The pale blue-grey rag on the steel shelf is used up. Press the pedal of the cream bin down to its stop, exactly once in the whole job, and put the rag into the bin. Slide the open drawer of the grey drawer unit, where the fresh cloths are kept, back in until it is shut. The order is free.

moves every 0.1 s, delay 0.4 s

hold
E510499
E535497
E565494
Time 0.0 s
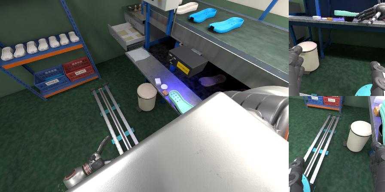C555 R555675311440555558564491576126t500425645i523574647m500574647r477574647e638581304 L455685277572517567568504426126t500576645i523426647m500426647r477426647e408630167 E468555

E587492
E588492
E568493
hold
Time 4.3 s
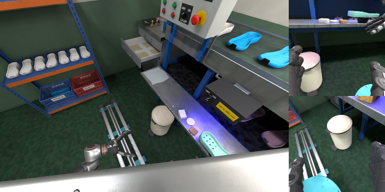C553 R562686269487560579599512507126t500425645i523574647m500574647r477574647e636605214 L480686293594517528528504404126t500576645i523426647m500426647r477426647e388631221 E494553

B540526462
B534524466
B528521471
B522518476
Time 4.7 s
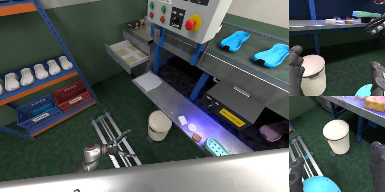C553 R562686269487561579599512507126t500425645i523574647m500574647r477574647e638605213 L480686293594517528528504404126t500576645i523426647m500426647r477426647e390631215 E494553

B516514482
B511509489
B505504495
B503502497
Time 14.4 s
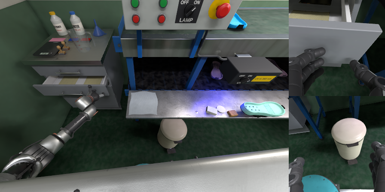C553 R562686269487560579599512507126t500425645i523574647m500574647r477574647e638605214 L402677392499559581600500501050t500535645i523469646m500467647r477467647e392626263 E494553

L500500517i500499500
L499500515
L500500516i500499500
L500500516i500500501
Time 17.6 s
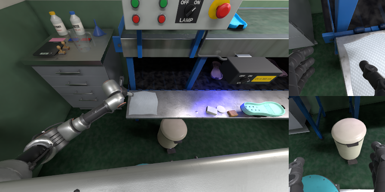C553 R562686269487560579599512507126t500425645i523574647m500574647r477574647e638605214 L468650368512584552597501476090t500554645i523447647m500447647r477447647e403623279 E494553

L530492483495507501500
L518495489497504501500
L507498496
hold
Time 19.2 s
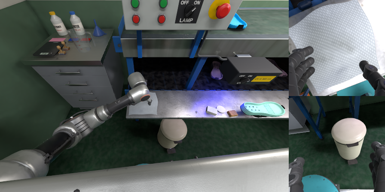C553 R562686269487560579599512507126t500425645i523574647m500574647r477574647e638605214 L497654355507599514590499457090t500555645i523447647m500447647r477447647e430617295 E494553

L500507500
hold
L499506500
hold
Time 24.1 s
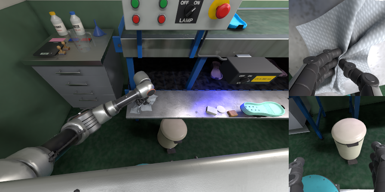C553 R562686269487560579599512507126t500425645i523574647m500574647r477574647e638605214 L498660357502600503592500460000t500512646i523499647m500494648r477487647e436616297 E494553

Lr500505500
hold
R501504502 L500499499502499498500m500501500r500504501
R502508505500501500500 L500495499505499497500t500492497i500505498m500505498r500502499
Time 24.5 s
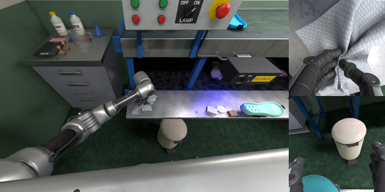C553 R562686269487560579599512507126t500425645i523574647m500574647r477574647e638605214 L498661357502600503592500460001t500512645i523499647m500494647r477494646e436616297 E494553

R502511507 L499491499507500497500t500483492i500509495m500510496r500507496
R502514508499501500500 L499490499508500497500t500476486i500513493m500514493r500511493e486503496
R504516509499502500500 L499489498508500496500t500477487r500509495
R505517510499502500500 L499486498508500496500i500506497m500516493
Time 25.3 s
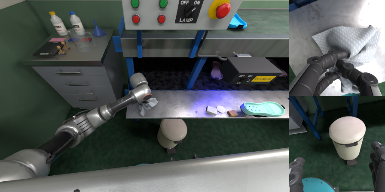C553 R564695274489561579599512504126t500425645i523574647m500574647r477574647e635610215 L498654356509598519592499460000t500505642i523511641m500489648r477507641e428619293 E494553

R505518510499501499500 L495464491515501493500e479503492
R506518510499501498500 L497464490515501493500e482503491
R506518511499501498500 L501465486514503492500t500485491e486503490
R505518511499501499500 L506467482513505492500e489504490
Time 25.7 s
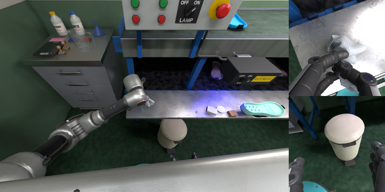C553 R566702279492562578599511502126t500425645i523574647m500574647r477574647e633613217 L496643354516592535591499459000t500504642i523512640m500488649r477507641e423621290 E494553

R506518511499501498500 L515474477511508493500e494506491
R506518511498501498500 L524482473509510493500e500507492
R506518511498501498500 L523491476505509495500
R506518510498501498500 L519497482502508497500
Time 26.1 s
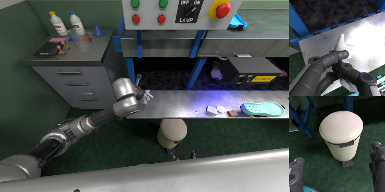C553 R568711284495563578600509500126t500425645i523574647m500574647r477574647e629618220 L497625347529578556589499455000t500503642i523512640m500488649r477507641e414623285 E494553

R506518511499500498500 L520501482501508497500
R507517511499500497500 L524503478500510497500
R507517511498500497500 L529505471500512497500e506505495
R506517510498500498500 L531508465500514497500e505506493
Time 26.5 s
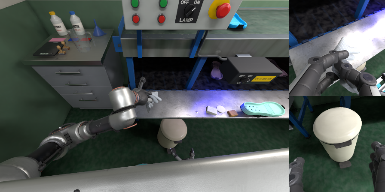C553 R571719289498564576600505498126t500425645i523574647m500574647r477574647e626622222 L507619338542570558582497443000t500503642i523512640m500488649r477507641e415625282 E494553

R506514509499501498500 L531511462501516496500e504508489
R505512507499501498500 L529512462501516496500e503509488
R504510506499500498500 L523512467500514497500e502507490
R503507505 L517510474500510497500e500505492
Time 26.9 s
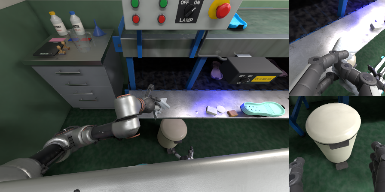C553 R574727294500566575600502499126t500425645i523574647m500574647r477574647e622626226 L519621325555567550571494430000t500503642i523512640m500488649r477507641e418628279 E494553

R501504503499500499500 L510506485500506498500m500521491e499502495
Le499500499
hold
hold
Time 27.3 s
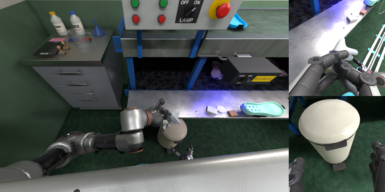C553 R576731296502566575600499498126t500425645i523574647m500574647r477574647e620628228 L530626312566564539556492418000t500503641i523512640m500488649r477507641e419631276 E494553

hold
hold
hold
hold
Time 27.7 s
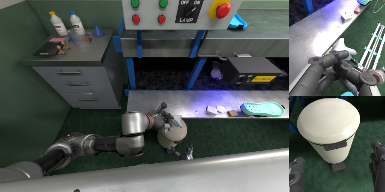C553 R576732297502567574600498498126t500425645i523574647m500574647r477574647e620628228 L532627310568563537553492416000t500503641i523512640m500488649r477507641e419631275 E494553

hold
hold
hold
hold
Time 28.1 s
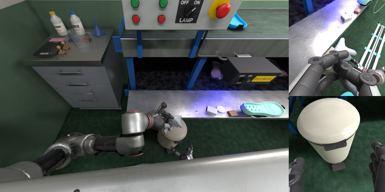C553 R576732297503567574600498498126t500425645i523574647m500574647r477574647e620628228 L531627310568563537553492416000t500503641i523512640m500488649r477507641e419631275 E494553

hold
hold
hold
hold
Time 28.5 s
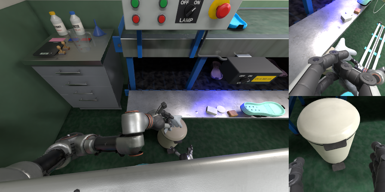C553 R576732297503567574600498498126t500425645i523574647m500574647r477574647e620628228 L531627310568563537553492416000t500503641i523512640m500488649r477507641e419631275 E494553

hold
hold
hold
hold
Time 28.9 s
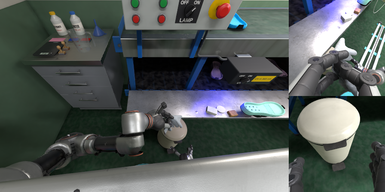C553 R576732297503567574600498498126t500425645i523574647m500574647r477574647e620628228 L531627310568563537553492416000t500503641i523512640m500488649r477507641e419631275 E494553

hold
hold
hold
L500501500
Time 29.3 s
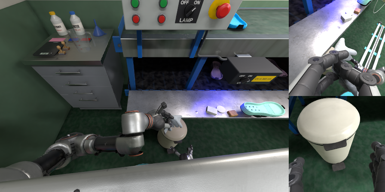C553 R576732297503567574600498498126t500425645i523574647m500574647r477574647e620628228 L531627310568563537553492416000t500503641i523512640m500488649r477507641e419631275 E494553

R501503500 L500503500
R501507500e501506501 L500507500e500507500
R500511500e502512500 L500511500e501513501
R499515500e502516499 L500515500e501517501
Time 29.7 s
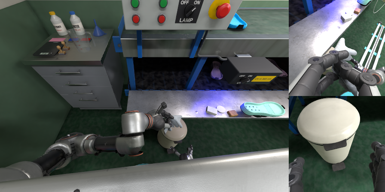C553 R576732297503567574600498498126t500425645i523574647m500574647r477574647e620628228 L531627310568563537553492416000t500503641i523512640m500488649r477507641e419631275 E494553

R500518500e500519499 L500518500e500519501
R500522500e499521500 L500522500e499521499
R500526500e497523502 L500526500e499522497
R500525500e498522502 L500525500e499522497
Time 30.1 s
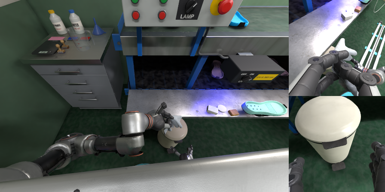C553 R576732297502567574600499498126t500425645i523574647m500574647r477574647e620627228 L531627310568563537553492416000t500503641i523512640m500488649r477507641e419631274 E494553

R500521500e500521500 L500521500e500521500
R500521500e500521500 L500521500e500521500
R500522500e500521500 L500521500e500521500
R500521500e500521500 L500521500e500521500
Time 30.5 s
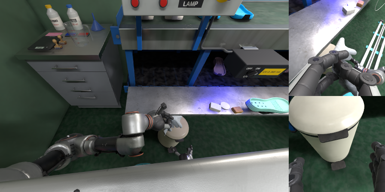C553 R576733297503567574600498498126t500425645i523574647m500574647r477574647e619628229 L532628309568563537553492416000t500503641i523512640m500488649r477507641e419631274 E494553

R500519500e501520499 L500520500e500520501
R500520500e501520500 L500521500e500520500
R500520500e501520500 L500520500e500520500
R500521500e500520500 L500520500e500520500
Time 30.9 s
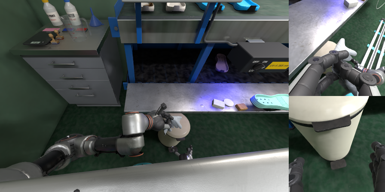C553 R576734297502567574600498498126t500425645i523574647m500574647r477574647e619628229 L532628310568563537553492416000t500503641i523512640m500488649r477507641e419631273 E494553

R500520500e500520500 L500520500e500520500
R500519500e501519499 L500519500e500520500
R501520500e500520499 L500520500e500520500
R500520500e501520500 L500520500e500520500
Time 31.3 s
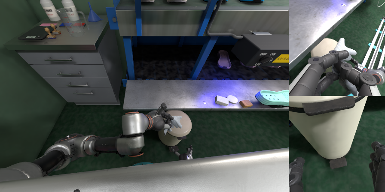C553 R576733297502567574600498498126t500425645i523574647m500574647r477574647e619628229 L532628310568563537553492416000t500503641i523512640m500488649r477507641e419631273 E494553

R499520500e501520500 L499520500e500520500
R500520500e500520500 L500520500e500520500
R500521500e500520500 L500520500e500520500
R500520500e500520500 L500520500e500520500
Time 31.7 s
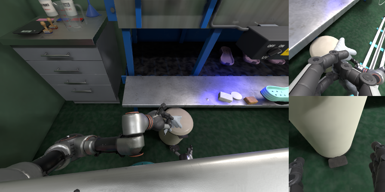C553 R576734297503567574600498498126t500425645i523574647m500574647r477574647e619628229 L532629310568563537553492416000t500503641i523512640m500488649r477507641e419631274 E494553

R500519500e501519499 L500519500e500520501
R500519500e501520499 L500520500e500520501
R500521500e500521500 L500521500e500521500
R500522500e500521500 L500521500e500521499
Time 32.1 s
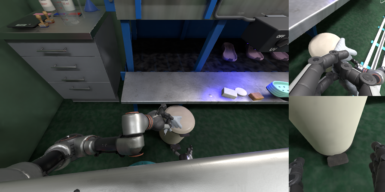C553 R576734297502567574600498498126t500425645i523574647m500574647r477574647e619628229 L531628310568563537553492416000t500503641i523512640m500488649r477507641e419631274 E494553

R500520500e500520500 L500520500e500520500
R500518500e501519499 L500518500e501519501
R500515500e503517498 L500515500e502519503
R500511500e504514498 L500511500e502515503
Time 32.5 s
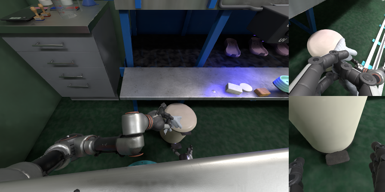C553 R576733297503567574600498498126t500425645i523574647m500574647r477574647e619628229 L531628310568563537553492416000t500503641i523512640m500488649r477507641e419631274 E494553

R500507499e502508499 L500507500e501509502
hold
R500501500
hold
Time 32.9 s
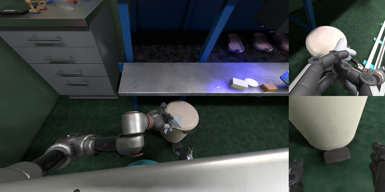C553 R576732297502567574600498498126t500425645i523574647m500574647r477574647e619627228 L531627309568564537553492416000t500503641i523512640m500488649r477507641e419631274 E494553

hold
hold
hold
hold
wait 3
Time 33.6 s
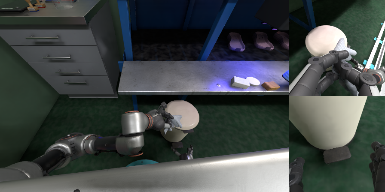C553 R576732297502567574600498498126t500425645i523574647m500574647r477574647e620628228 L531627310568563537553492416000t500503641i523512640m500488649r477507641e419631275 E494553

Rt500509504i500495502m500495502r500495502
Rt500536510i500477508m500477508r500477508
Rt500569507i500454510m500454510r500454510
Rt500593491i500442506m500442506r500442506
Rt500586477i500459502m500459502r500459502
Rt500558476i500478499m500478499r500478499
Rm500497500
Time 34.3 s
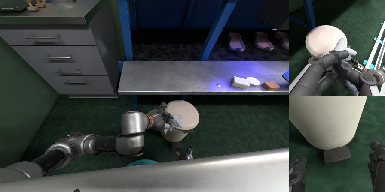C553 R576732297503567574600498498102t500442652i523562652m500562652r477562652e620628228 L531627310568563537553492416000t500503641i523512640m500488649r477507641e419631275 E494553

Rt500513492i500496499m500487498r500496499
Rt500505495i500492490m500476489r500492490
Rt500489501i500493471m500475472r500493471
Rt500485500i500500458m500484456r500500458
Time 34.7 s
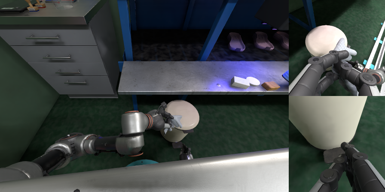C553 R576732297502567574600498498000t500516646i523515656m500527658r477515656e620628228 L531627310568563537553492416000t500503641i523512640m500488649r477507641e419631275 E494553

Rt500484500i500507464m500484459r500507464
Rt500485502i500509480m500485469r500509480
Rt500491500i500506496m500499489r500506496
Rt500494500i500503498m500502497r500503498
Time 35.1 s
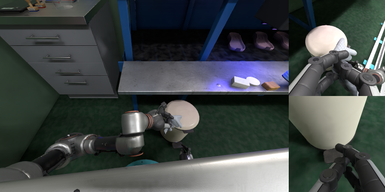C553 R576732297503567574600498498000t500517643i523502637m500526649r477502637e620628228 L531627310568563537553492416000t500503641i523512640m500488649r477507641e419631275 E494553

Rt500497500m500501496
Rm500499496
hold
hold
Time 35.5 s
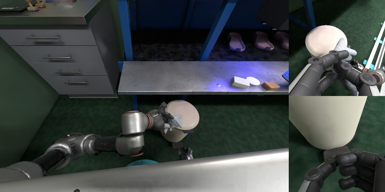C553 R576732297503567574600498498000t500502643i523510610m500513613r477510610e620628228 L531627310568563537553492416000t500503641i523512640m500488649r477507641e419631275 E494553

Rm500499499
Rt500501501
hold
hold
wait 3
